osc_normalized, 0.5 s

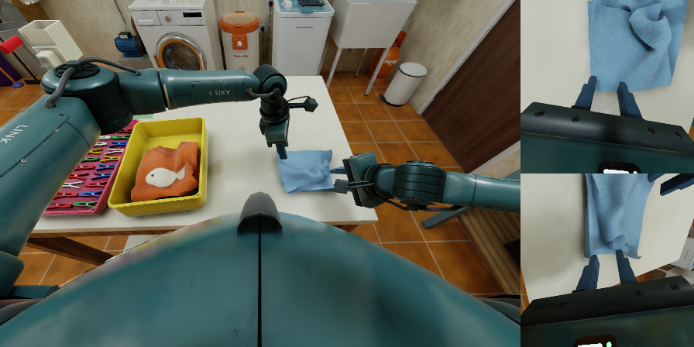R 388 -207 926, 58 22 -79, 72 32 62, 29. L 488 -70 929, 0 -25 -97, -99 16 -5, 36. Base. Head 0 55. Camera 101 0 1356, 57 0 -82, 0 -100 0

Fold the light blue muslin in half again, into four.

[0.015, 0.010, -0.028, 0.058, -0.038, -0.096, 0.47, -0.008, -0.082, -0.084, -0.024, 0.022, 0.066, 0.34, 0.000, 0.000, 0.000, 0.000, 0.000]
